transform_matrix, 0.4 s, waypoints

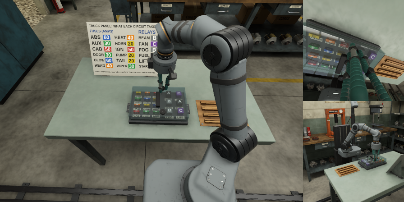R 512 129 89, 0 -1 -100, 91 -42 0, 24. Base. Head 2 54. Camera 13 171 646, 59 2 -81, 3 -100 0
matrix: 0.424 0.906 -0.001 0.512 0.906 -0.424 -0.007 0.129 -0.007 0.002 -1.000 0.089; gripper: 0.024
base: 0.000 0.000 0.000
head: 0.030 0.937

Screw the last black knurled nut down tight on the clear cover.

matrix: 0.974 0.226 0.003 0.512 0.226 -0.974 -0.007 0.130 0.001 0.008 -1.000 0.089; gripper: 0.015
head: 0.028 0.936
